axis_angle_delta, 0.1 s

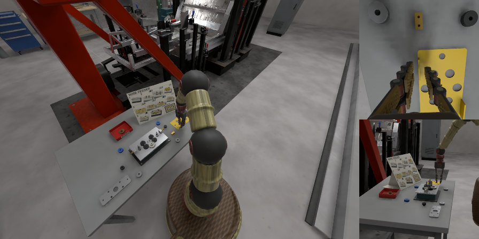R 520 -314 53, 0 0 -100, 100 7 0, 22. Base. Camera 35 136 924, 47 -42 -77, -66 -75 0

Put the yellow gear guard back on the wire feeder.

position: 0.0 0.0 -1.3; rotation: -0.40 -0.47 -0.78 0.3
